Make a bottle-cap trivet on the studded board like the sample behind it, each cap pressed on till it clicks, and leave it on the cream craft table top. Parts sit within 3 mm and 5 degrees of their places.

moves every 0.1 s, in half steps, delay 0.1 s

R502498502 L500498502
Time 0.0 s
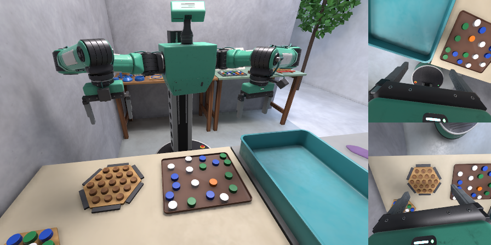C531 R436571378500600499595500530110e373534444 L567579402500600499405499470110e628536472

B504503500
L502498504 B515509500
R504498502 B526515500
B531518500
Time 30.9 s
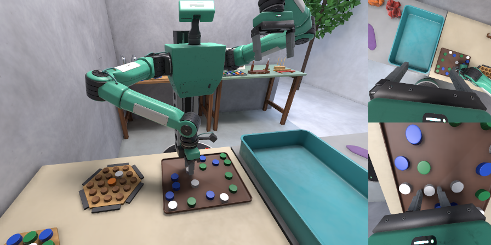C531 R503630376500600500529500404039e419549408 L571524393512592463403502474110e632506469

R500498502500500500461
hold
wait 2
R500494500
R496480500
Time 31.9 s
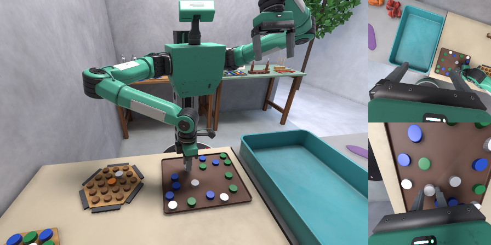C531 R499624376500600499527499404030e416547410 L571524393512592463403502474110e632506469

R396480491500520500500
R392488491500520502500
R392492491500522502500
R394494489500520502500
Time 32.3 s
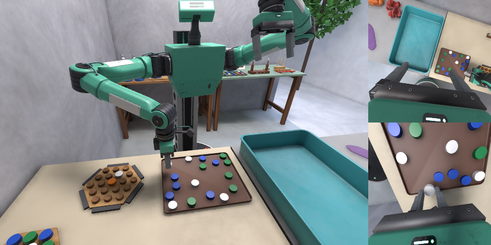C531 R479620374500600500513500401030e400544419 L571524393512592463403502474110e632506469

R392496489500520500500
R392498491500520500500e445500550
R392500491500520500500
R394500491500520502500
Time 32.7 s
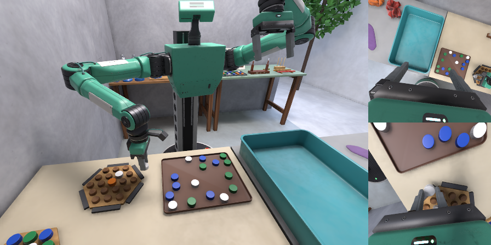C531 R456620372500600500498500400030e386545430 L571524393512592463403502474110e632506469

R394500491500522502500
R402502490498522502500
R411504491498520500500
R433508495
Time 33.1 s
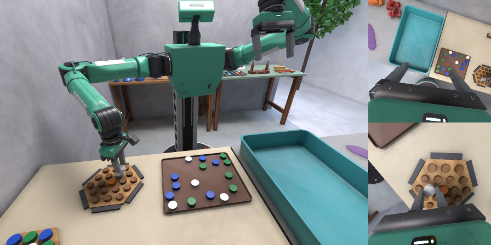C531 R433620370500600500482500402030e376547441 L571524393512592463403502474110e632506469

R454510499
R476510501500500502500
R490508501
R500504500
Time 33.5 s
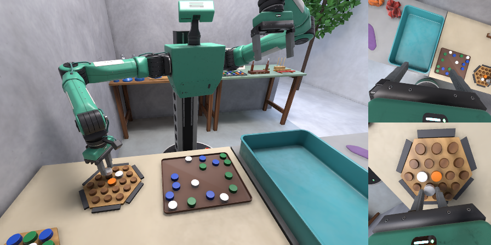C531 R422623369500600500477500403030e373548446 L571524393512592463403502474110e632506469

R500500502
hold
hold
hold
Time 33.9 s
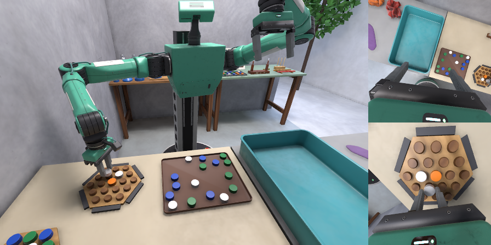C531 R422624369500600500477500403030e373549446 L571524393512592463403502474110e632506469

hold
R502498502
R504498502
hold
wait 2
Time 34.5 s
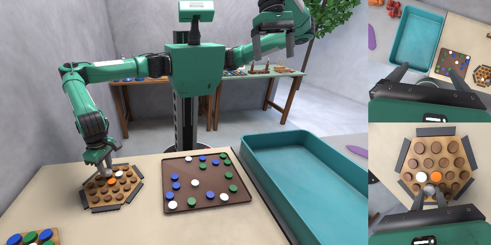C531 R422624369500600500477500403030e373549445 L571524393512592463403502474110e632506469

R500504504
R498510504
R498516504e504498496
R500516504e505496493
R502516502
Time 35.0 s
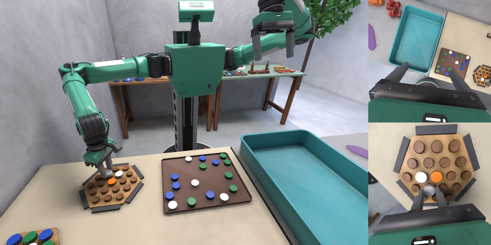C531 R422626369500600500477500403030e373549445 L571524393512592463403502474110e632506469

R502514502
R502510502
R500510502
hold
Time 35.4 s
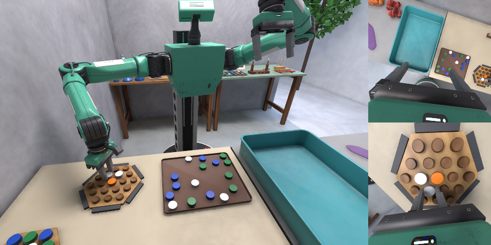C531 R422629369500600500477500403030e374549444 L571524393512592463403502474110e632506469

hold
R502500502
R502492502
R502490502
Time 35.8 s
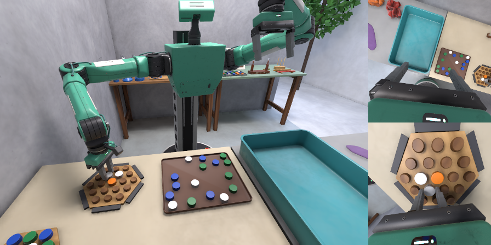C531 R422629369500600500477500403030e374549444 L571524393512592463403502474110e632506469

hold
hold
hold
R500494502
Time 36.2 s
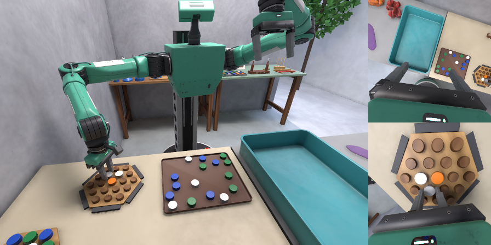C531 R422628369500600500477500403030e374549445 L571524393512592463404502474110e632506469

hold
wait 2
R502500502
R502504502500500500510
R500502502500500500505
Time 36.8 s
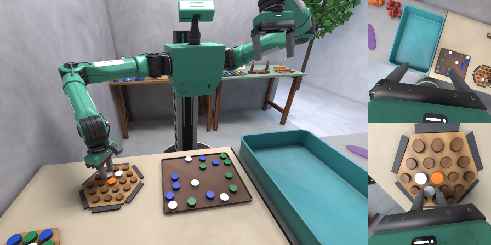C531 R422628369500600500477500403030e374549445 L571524393512592463403502474110e632506469

hold
hold
R502496502
R506482501
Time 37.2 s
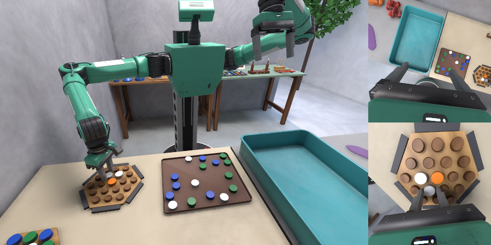C531 R422629369500600500477500403035e374549445 L571524393512592463403502474110e632506469

R516466500498500500504
R542462500
R570466497500500500500
R590474492
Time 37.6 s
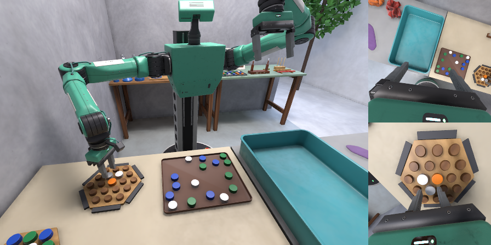C531 R426624369500600499477499403039e374548444 L571524393512592463403502474110e632506469

R598482492e546486445
R602490491
R600492491
R598496494
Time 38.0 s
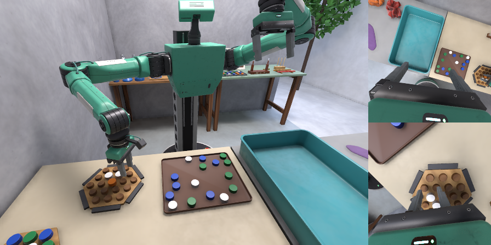C531 R446620366500600500477500403039e383545433 L571524393512592463404502474110e632506469

R600496491
R602498491e570494444
R600498491
R600498491
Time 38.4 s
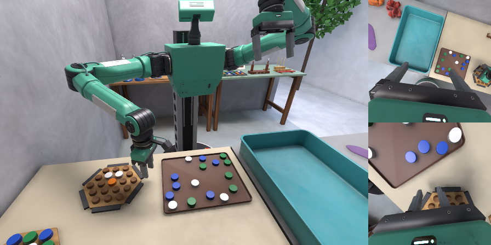C531 R467620364500600500477500403039e396545421 L571524393512592463403502474110e632506469

R600498491
R598500492
R598504494
R594508494e583506465
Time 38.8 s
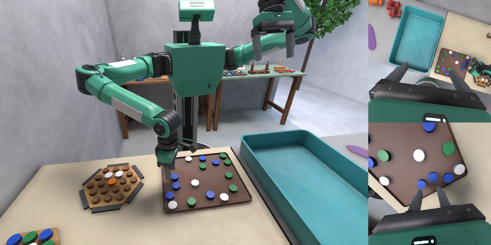C531 R488620361500600500477500403039e412545412 L571524393512592463404502474110e632506469

R586510493e583502469
R566514495e562510479
R544518497e547518485
R522518500e529514491
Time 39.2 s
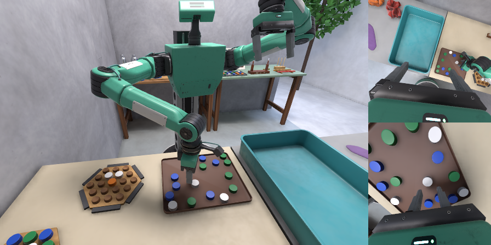C531 R505623359500600500477500403039e427546406 L571524393512592463403502474110e632506469

R506512501
R500504502
hold
hold
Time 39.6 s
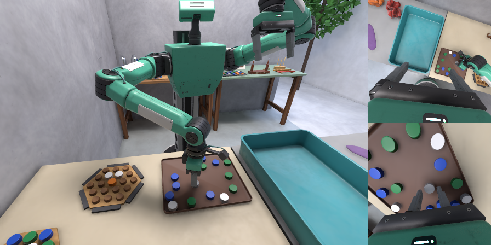C531 R508626359500600500477500403039e430547405 L571524393512592463403502474110e632506469

hold
hold
R498500502
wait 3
R500506504
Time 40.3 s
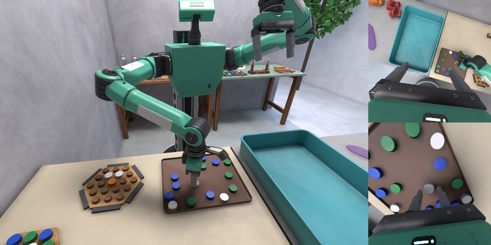C531 R508626359500600500477500403039e430548405 L571524393512592463403502474110e632506469

R500514504
R500516504
R500514502
hold
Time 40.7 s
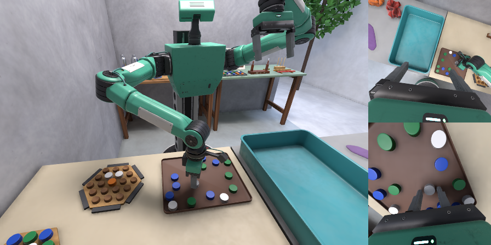C531 R508629359500600500477500403039e430549405 L571524393512592463403502474110e632506469

hold
R500498502500500500461
hold
hold
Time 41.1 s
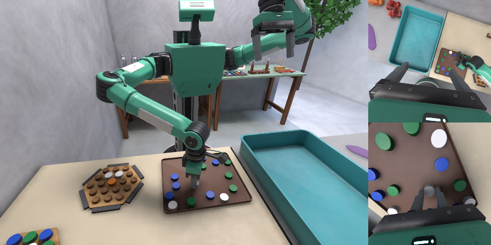C531 R508630359500600500477500403030e430549405 L571524393512592463403502474110e632506469

hold
R500496502
R496482502
R488464501
R462456504
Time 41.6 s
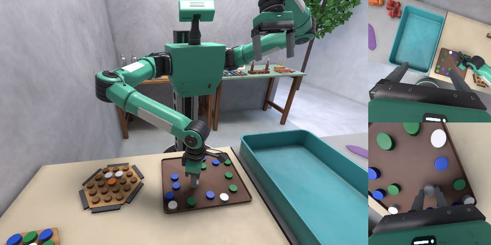C531 R507628359500600500477500403030e430549405 L571524393512592463403502474110e632506469

R434460507
R410470506
R396478505
R390488508
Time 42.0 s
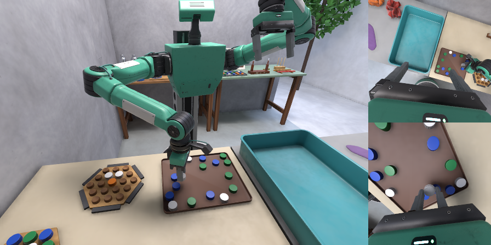C531 R492620360500600500477500403030e418545409 L571524393512592463403502474110e632506469

R390494508e422494543
R392496507
R392498507
R392498507
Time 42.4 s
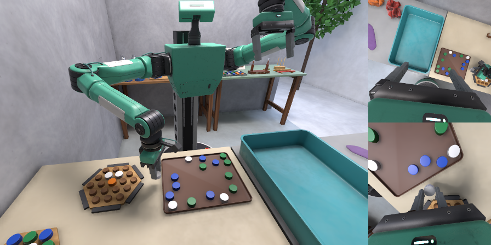C531 R469620361500600500477500403030e401544418 L571524393512592463403502474110e632506469

R392500505
R400502507
R412506505e462502536
R434508505
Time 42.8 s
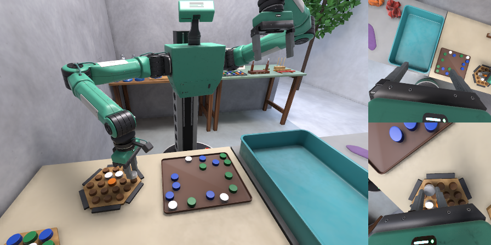C531 R447620363500600500477500403030e387546429 L571524393512592463403502474110e632506469

R454510505
R474512505
R488510503
hold
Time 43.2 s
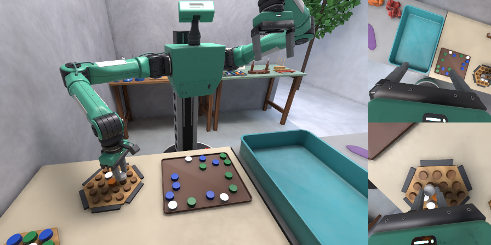C531 R438623363500600500477500403030e382547434 L571524393512592463403502474110e632506469

hold
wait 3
R504496502
hold
hold
